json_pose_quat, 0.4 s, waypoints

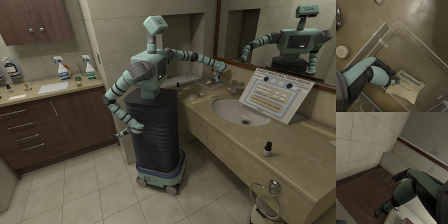R -211 -230 234, -71 62 -34, -60 -78 -18, 81, tips 13 -10 103, 18 89 104, 3 90 105. L 410 601 390, -61 55 -57, -42 38 82, 0, tips 15 -33 106, 18 -44 106, 2 -40 106. Base. Camera 534 -1137 1028, -30 81 -50, 95 32 -6
{"right": {"position": [-0.211, -0.230, 0.234], "rotation": [0.253, -0.790, 0.213, 0.516], "gripper": 0.081, "thumb": [0.013, -0.010, 0.103], "index": [0.018, 0.089, 0.104], "middle": [0.003, 0.090, 0.105]}, "left": {"position": [0.410, 0.601, 0.390], "rotation": [0.189, 0.360, -0.809, -0.426], "gripper": 0.000, "thumb": [0.015, -0.033, 0.106], "index": [0.018, -0.044, 0.106], "middle": [0.002, -0.040, 0.106]}, "base": [0.000, 0.000, 0.000]}

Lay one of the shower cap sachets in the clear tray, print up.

{"right": {"position": [-0.210, -0.230, 0.234]}, "left": {"position": [0.412, 0.599, 0.390], "rotation": [0.127, 0.385, -0.868, -0.287], "gripper": 0.042, "thumb": [0.013, -0.011, 0.104], "index": [0.018, -0.067, 0.105], "middle": [0.003, -0.067, 0.105]}}
